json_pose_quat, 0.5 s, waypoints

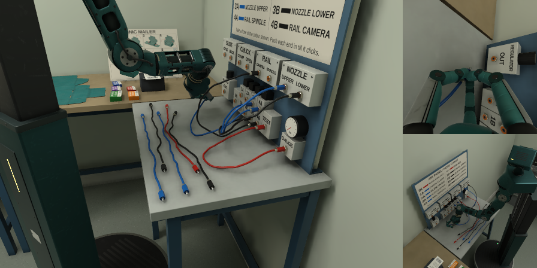R 547 -96 69, 75 10 -65, 47 -78 42, 0, tips 0 -11 149, 0 0 145, -10 6 151. Base. Camera -360 -697 444, 73 50 -46, 57 -82 2
{"arm": {"position": [0.547, -0.096, 0.069], "rotation": [0.093, 0.852, 0.318, 0.405], "gripper": 0.000, "thumb": [0.000, -0.011, 0.149], "index": [0.000, 0.000, 0.145], "middle": [-0.010, 0.006, 0.151]}, "base": [0.000, 0.000, 0.000]}

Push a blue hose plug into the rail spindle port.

{"arm": {"position": [0.447, -0.102, 0.124], "rotation": [0.176, 0.874, 0.248, 0.378], "gripper": 0.028, "thumb": [0.000, 0.014, 0.131], "index": [-0.023, -0.013, 0.122], "middle": [0.024, -0.013, 0.119]}}
